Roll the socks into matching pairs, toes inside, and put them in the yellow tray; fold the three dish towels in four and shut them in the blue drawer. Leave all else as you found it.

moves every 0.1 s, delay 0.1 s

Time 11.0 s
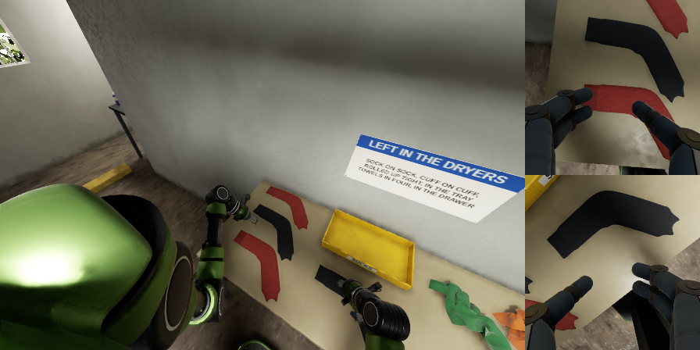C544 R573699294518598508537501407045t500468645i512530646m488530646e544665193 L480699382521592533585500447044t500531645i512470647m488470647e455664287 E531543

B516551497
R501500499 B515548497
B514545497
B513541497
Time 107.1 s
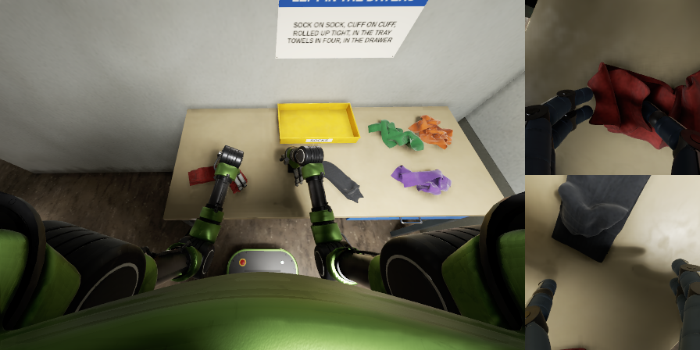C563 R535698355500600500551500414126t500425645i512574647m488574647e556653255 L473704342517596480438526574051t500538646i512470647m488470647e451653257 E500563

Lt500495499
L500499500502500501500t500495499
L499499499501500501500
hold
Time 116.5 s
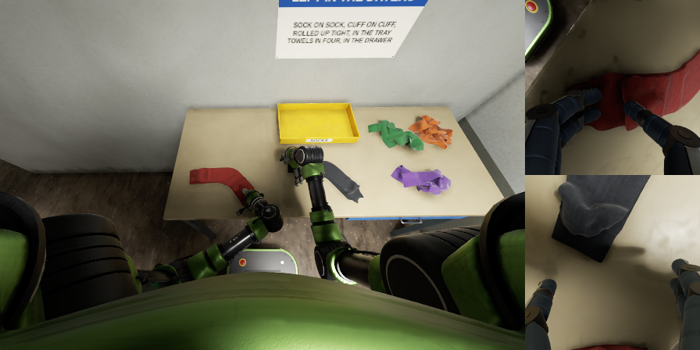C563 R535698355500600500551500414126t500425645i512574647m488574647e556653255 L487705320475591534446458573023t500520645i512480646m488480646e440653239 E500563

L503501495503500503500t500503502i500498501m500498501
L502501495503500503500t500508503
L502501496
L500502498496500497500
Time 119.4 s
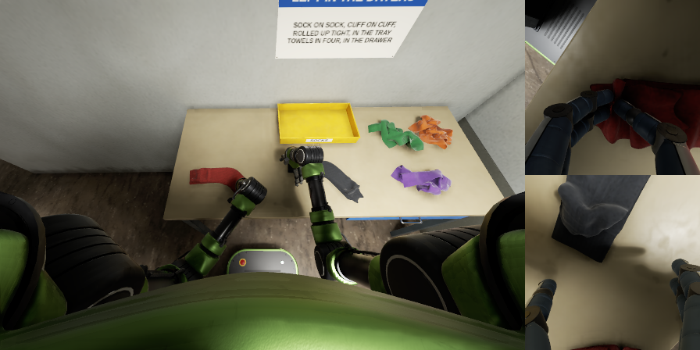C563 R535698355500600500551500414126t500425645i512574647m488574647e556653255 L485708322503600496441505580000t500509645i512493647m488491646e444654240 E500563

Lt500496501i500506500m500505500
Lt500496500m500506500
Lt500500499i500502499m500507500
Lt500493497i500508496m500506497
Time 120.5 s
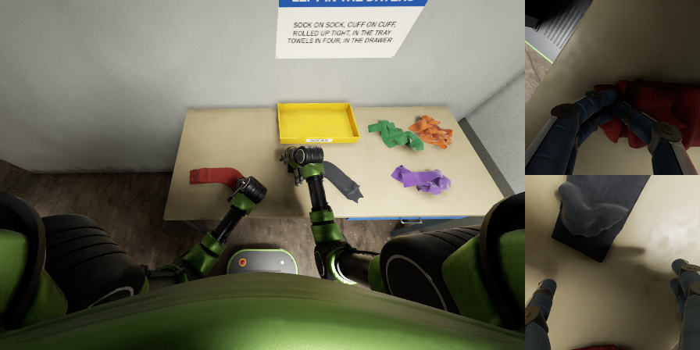C563 R535698355500600500551500414126t500425645i512574647m488574647e556653255 L485708323503600496441505580000t500506645i512497647m488496647e444654240 E500563

L499494499496500497500
L498490500493500494500
L498487502490500492500
L497486503487500490500
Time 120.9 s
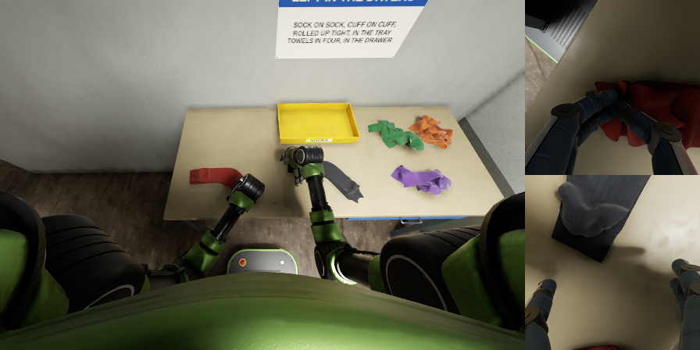C563 R535698355500600500551500414126t500425645i512574647m488574647e556653255 L485706323506599492441510580000t500506645i512497647m488496647e445654241 E500563

L496486505485500489500
L495487506483500488500
L494488508482500487500
L493491509482501487500
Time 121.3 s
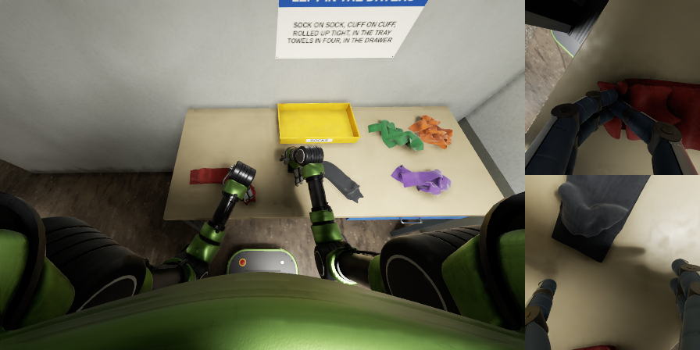C563 R535698355500600500551500414126t500425645i512574647m488574647e556653255 L484702324518595476443530577000t500506645i512497647m488496647e447654245 E500563

L492493510482501487500
L491496511482500487500
L490498512482500487500
L489500513482500487500
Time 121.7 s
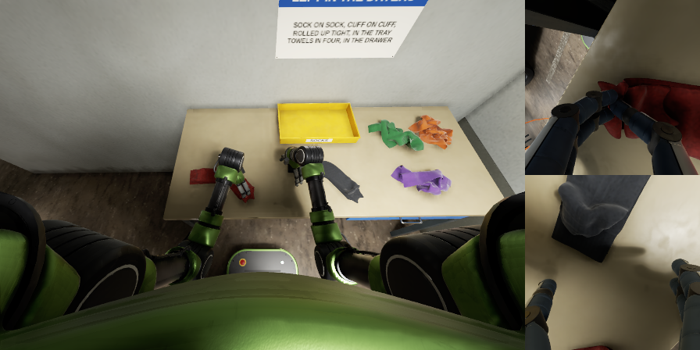C563 R535698355500600500551500414126t500425645i512574647m488574647e556653255 L482700327530585458449552569000t500506645i512497647m488496647e450653254 E500563

L489501514483500487500
L489502514484500487500
L489504514486500489500
L490506513489500492500
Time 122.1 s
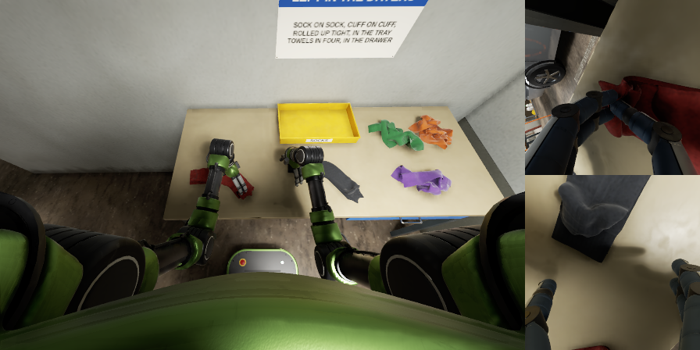C563 R535698355500600500551500414126t500425645i512574647m488574647e556653254 L479700331541571443458570557000t500506645i512497647m488496647e450651266 E500563

L491507511493500494500
L492508509496500496500
L494507506497500498500
L496505504
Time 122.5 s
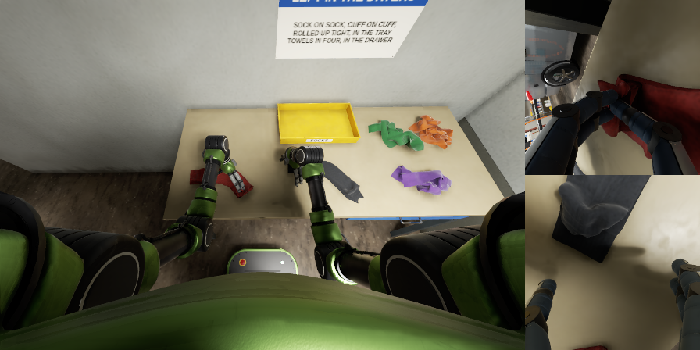C563 R535698355500600500551500414126t500425645i512574647m488574647e556653254 L476702334546563437463578551000t500506645i512497647m488496647e450649274 E500563

hold
hold
hold
hold
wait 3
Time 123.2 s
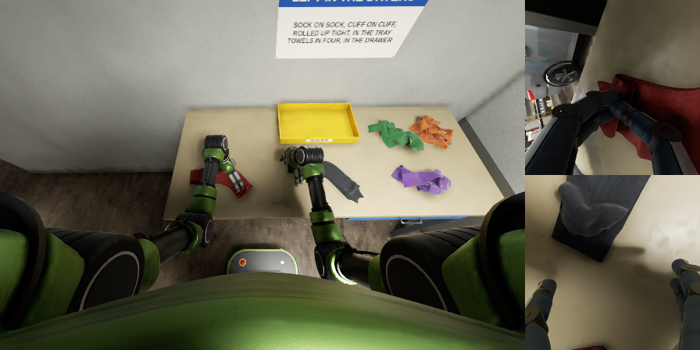C563 R535698355500600500551500414126t500425645i512574647m488574647e556653254 L476703335546562436463578550000t500506645i512497647m488496647e449648276 E500563

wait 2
L499500500
L498500502
L496501505
L494501507
L493501509
L492501509
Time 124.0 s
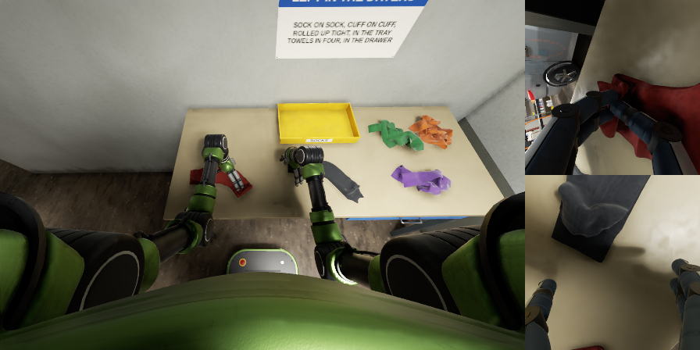C563 R535698355500600500551500414126t500425645i512574647m488574647e556653254 L475704337546562436463578550000t500506645i512497647m488496647e449648277 E500563

L493501508
L495501506
L497501503
hold
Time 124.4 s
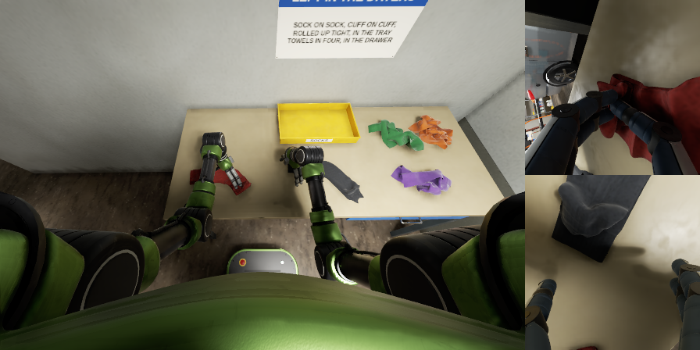C563 R535698355500600500551500414126t500425645i512574647m488574647e556653254 L472704340546562436463579550000t500506645i512497647m488496647e449647280 E500563

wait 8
Lt500481489i500515491m500514492
Lt500495496i500502497m500502497
Lt500508499i500489499m500490499
Lt500512500i500488499m500488500
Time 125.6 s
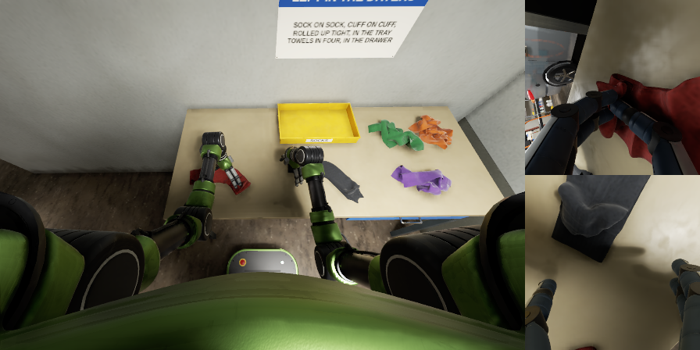C563 R535698355500600500551500414126t500425645i512574647m488574647e556653254 L472705340546562436463578550000t500506645i512497647m488495647e449646281 E500563

Lt500513501i500486500m500487500
Lt500508501i500491501m500493501
Lt500505501i500496501
hold
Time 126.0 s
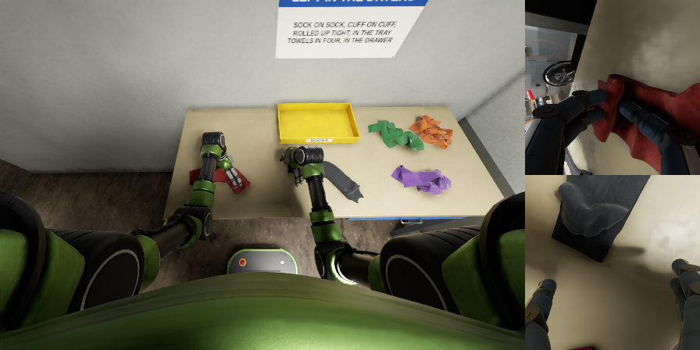C563 R535698355500600500551500414126t500425645i512574647m488574647e556653254 L472705340546562436463578550017t500517645i512483646m488483646e449646281 E500563

L500499499m500501500
L501498499t500503501
L501497498
L502497497t500503501
L502496496t500502501
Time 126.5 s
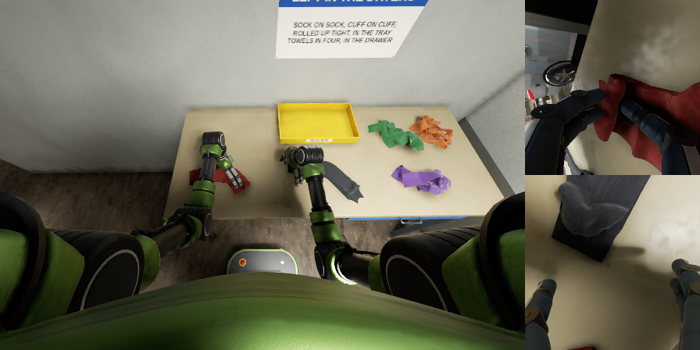C563 R535698355500600500551500414126t500425645i512574647m488574647e556653254 L472704340546562437463578550019t500519645i512483647m488483647e449646281 E500563

L502496496
L502496497
L501496497
L501497497t500499500
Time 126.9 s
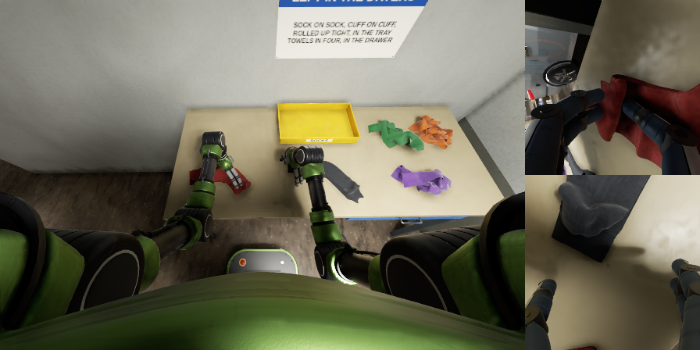C563 R535698355500600500551500414126t500425645i512574647m488574647e556653254 L473703339546562437463578550020t500520646i512483647m488483647e449647280 E500563

Lt500498500
L499499501501500500500
L496499505502500501500
L493499509503500502500
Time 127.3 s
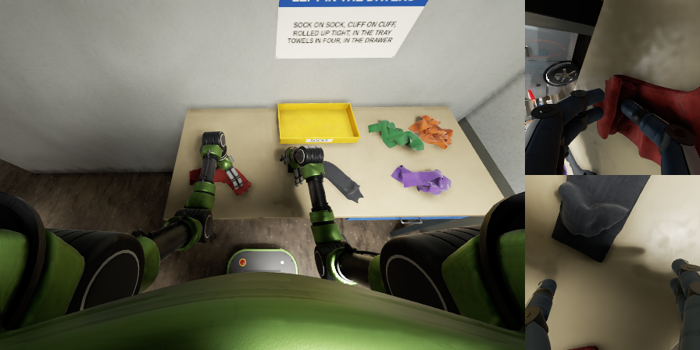C563 R535698355500600500551500414126t500425645i512574647m488574647e556653254 L473703339546562437463578550019t500519646i512483647m488483647e449647279 E500563

L492498510505500503500
L491497511505500504500
L491495511506500504500
L493495509505500504500
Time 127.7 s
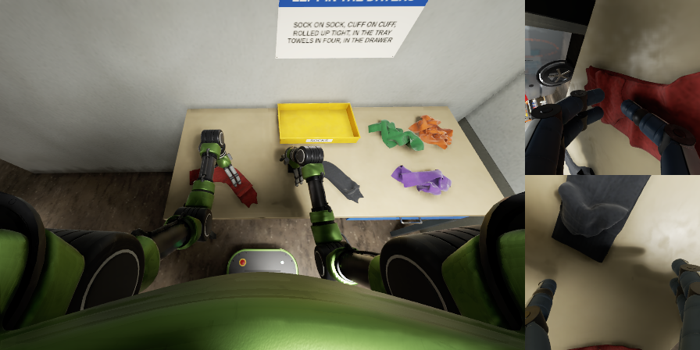C563 R535698355500600500551500414126t500425645i512574647m488574647e556653254 L470702342544566439461575554018t500518646i512483647m488483647e449647280 E500563

hold
hold
hold
hold
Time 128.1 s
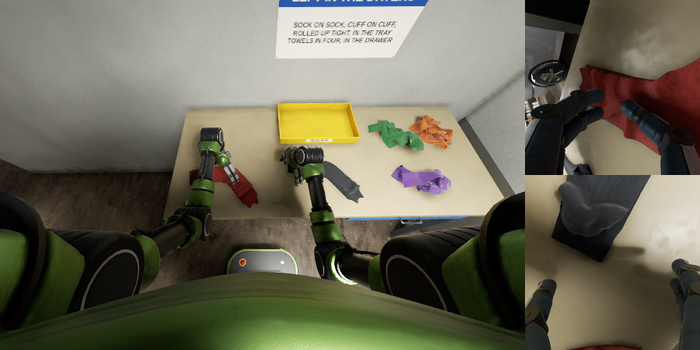C563 R535698355500600500551500414126t500425645i512574647m488574647e556653254 L469701344542570442459572556018t500518646i512483647m488483647e449647280 E500563

L498497502502500501500t500501499i500499500m500499500
L496495504505500503500t500506499i500494500m500494500
L494492507509500506500
L494491507512500509500
L496489505514500511500i500498500
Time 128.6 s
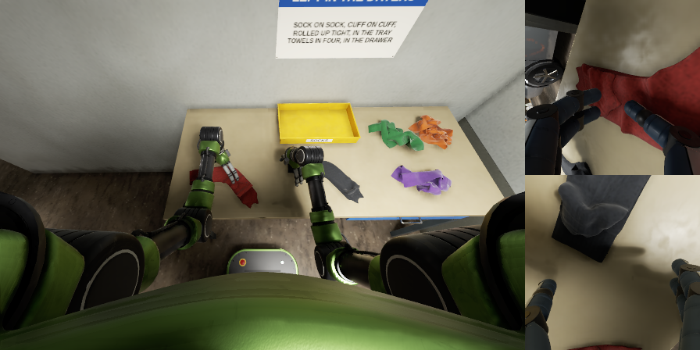C563 R535698355500600500551500414126t500425645i512574647m488574647e556653254 L467700347538576447455565561029t500524645i512477647m488478647e449647279 E500563

L499488501516500512500
L503487495517500512500
L507486489517500512500
L511487484518500513500
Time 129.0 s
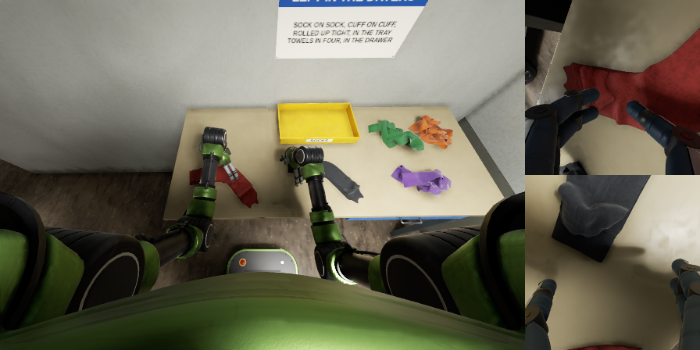C563 R535698355500600500551500414126t500425645i512574647m488574647e556653254 L467697347529587460449550570030t500524645i512477647m488477647e450649273 E500563

L513487482518500513500
L514490480517500513500
L513492480517500512500
L513496481517500512500
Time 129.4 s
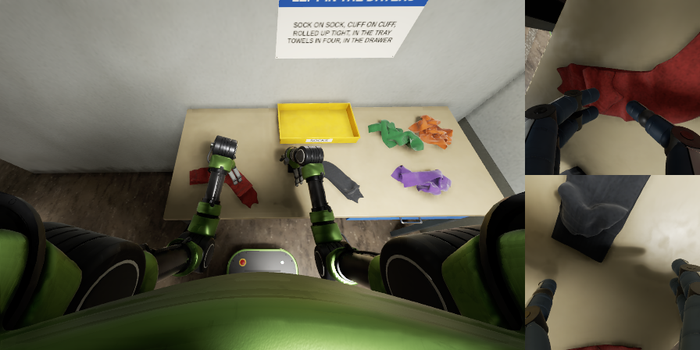C563 R535698355500600500551500414126t500425645i512574647m488574647e556653254 L471694342516596477443528577030t500524645i512477647m488477647e451652261 E500563

L512498482517500512500
L512500483517500513500
L511501483517500513500
L511502484517500512500
